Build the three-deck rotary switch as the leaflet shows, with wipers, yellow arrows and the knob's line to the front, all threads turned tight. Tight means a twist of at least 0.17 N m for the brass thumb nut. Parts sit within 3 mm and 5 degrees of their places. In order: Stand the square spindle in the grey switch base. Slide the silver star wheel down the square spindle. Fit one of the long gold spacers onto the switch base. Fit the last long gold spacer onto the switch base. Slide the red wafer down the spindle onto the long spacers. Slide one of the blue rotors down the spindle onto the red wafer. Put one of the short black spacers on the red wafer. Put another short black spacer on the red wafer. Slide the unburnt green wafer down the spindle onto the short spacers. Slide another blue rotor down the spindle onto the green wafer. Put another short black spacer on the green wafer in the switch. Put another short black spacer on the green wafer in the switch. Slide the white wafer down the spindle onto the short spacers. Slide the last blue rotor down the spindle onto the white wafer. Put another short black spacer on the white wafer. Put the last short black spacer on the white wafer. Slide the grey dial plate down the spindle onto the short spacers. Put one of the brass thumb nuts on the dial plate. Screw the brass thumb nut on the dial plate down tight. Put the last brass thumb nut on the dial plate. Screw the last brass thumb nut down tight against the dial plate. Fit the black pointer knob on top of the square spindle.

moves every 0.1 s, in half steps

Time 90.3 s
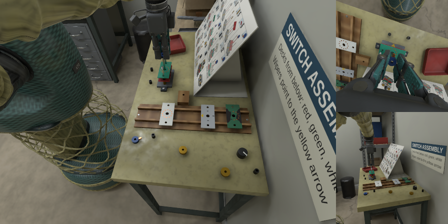C553 R488600389500600499511501599019e454511279

R498508500
R500508500
R500510502
R500510502
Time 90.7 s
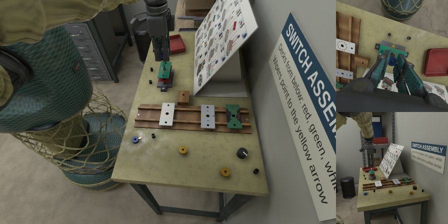C553 R488602389500600499511501599019e454512280

R500506500
hold
hold
hold
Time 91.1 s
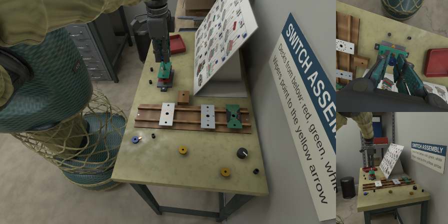C553 R488603389500600499511501599019e454512280

R500514502e510510499
R500530502e514516500
R500542500e515516504
R498544500e515516504
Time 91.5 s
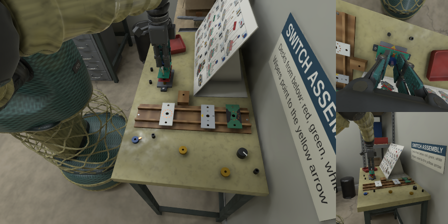C553 R488609389500600499511501599019e457515280

R500536500e513514505
R500526500500500500510e508510503
R498514500500500500507
hold
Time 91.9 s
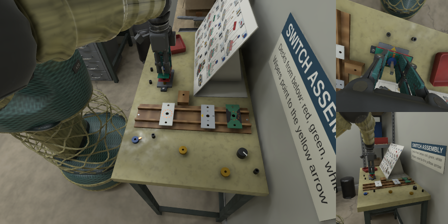C553 R488615389500600499511501599026e459517281

hold
hold
hold
R500476502
R500448500e483482494
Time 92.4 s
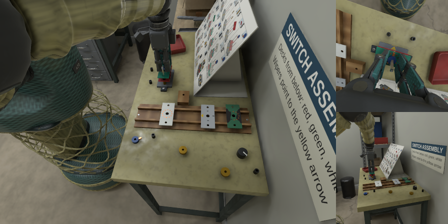C553 R488613389500600499511501599027e458516281

R494422497e472474485
R485412488e461470478
R460438464e451480457
R435472441e442494434
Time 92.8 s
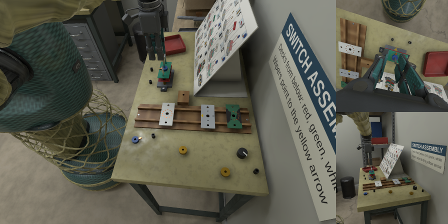C553 R481596384500600499511501599027e450510275

R424502428e439508424
R423518424e439518422
R433524419e439528418
R444526412e434538415
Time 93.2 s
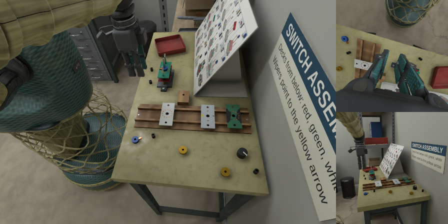C553 R466600366501600499511501599027e436514257

R465528403e432552413
R489530399e432562413
R517528400e437564424
R538528403e449566437
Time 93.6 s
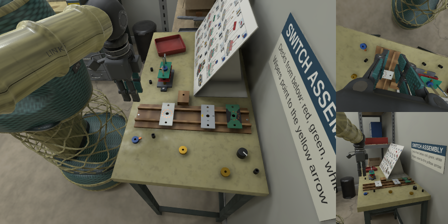C553 R466606345500600500511500599027e421527238

R554526409498498500500
R565524414
R567530418
R560538425e483540478
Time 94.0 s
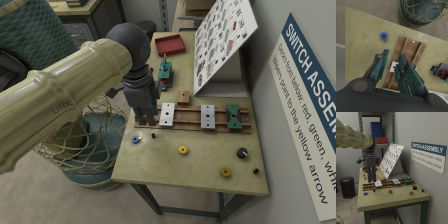C553 R477611328500600500510500599027e413538229

R543544449e494534485
R523542473e503524494
R509526491
hold
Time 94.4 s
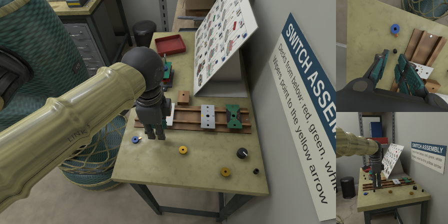C553 R483619321500600499510501599027e412544226

hold
R500500502
hold
hold
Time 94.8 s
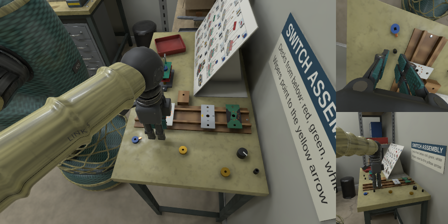C553 R483619321500600499510501599027e412544227

R500516504
R501534506
R499540506
R498534504
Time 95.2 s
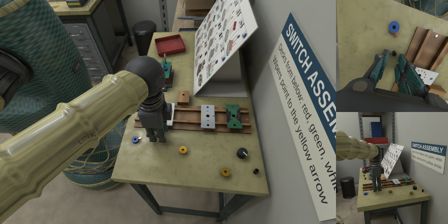C553 R483626322500600499510501599027e414545227

R500518502
hold
hold
R500500500500500500481
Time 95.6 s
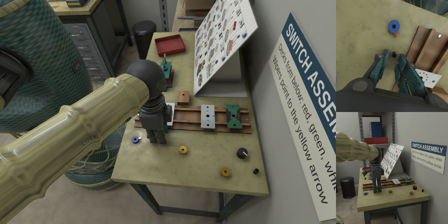C553 R483627322500600499510501599027e415545227

R500500500
hold
hold
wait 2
R500478502e496498498
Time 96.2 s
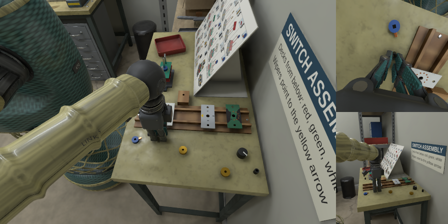C553 R483627322500600499510501599011e415545227

R501452506e494490501
R500432522500494500500e503470512
R505424544500488500500e521456526
R508436570498484500500e545448543
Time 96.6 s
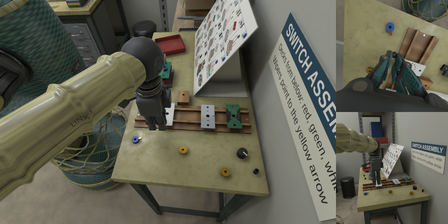C553 R484614327500600499506501600011e416539230

R510450587500482502500e560446556
R513462595500480502500e567448563
R513468597500480500500e568454565
R511470599502478500500e566458567
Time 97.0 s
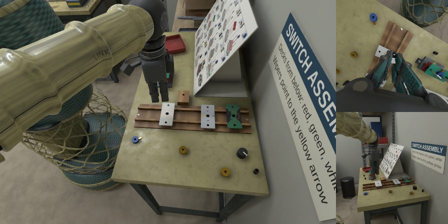C553 R486605346500600498491502600011e431528244

R511468599502476500500e562460570
R511470599502476500500e560466572
R511472599502476500500e559470576
R513470597502476500500e555474576
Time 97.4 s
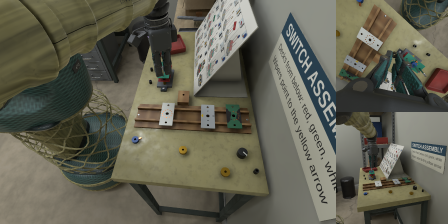C553 R489599366500600498476502597011e444519260

R511468597502478500500e551474579
R511472597500480500500e549478581
R511482597500480500500e549484581
R512508591502480500500e549496577
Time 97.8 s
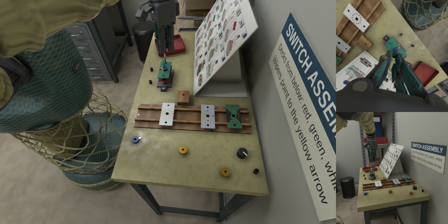C553 R492592390500600498458502591011e456514279

R511534577502484500500e547508565
R505546544502490500500e534516538
R502546516e519518512
R498528500502498500500
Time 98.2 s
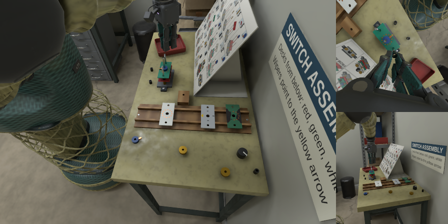C553 R493601401500600498450501587011e463517289

hold
hold
R502504500
R502508498
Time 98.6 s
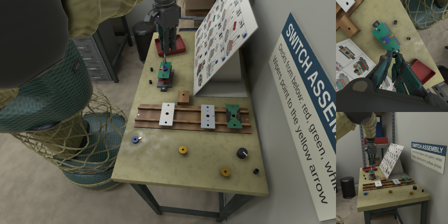C553 R493602401500600499450501587011e464517288

R502508500
R500508500
R500510500
R500512500
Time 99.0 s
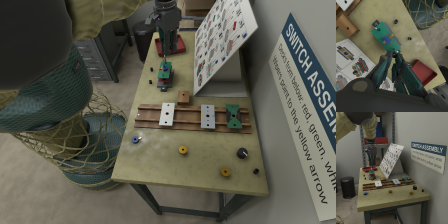C553 R493604401500600499450501587011e464518288

hold
hold
hold
hold
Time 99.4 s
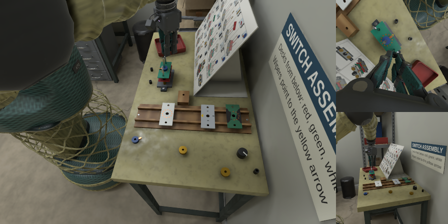C553 R493605401500600499450501587011e464518289

R500520500e508512501
R500542500e514520502
R500548500e515518504
R500538500500500498510e511516505
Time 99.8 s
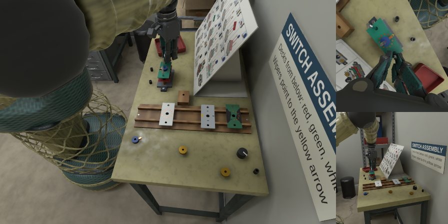C553 R493613400500600499450501587011e467521289

R498520500500500498507
R500506500500500500500
hold
hold
hold
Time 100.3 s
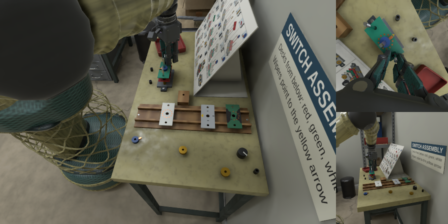C553 R493615400500600499450501587018e468523289

R498478502
R498454502
R498430500e481474492
R494418501500496500508e479474490
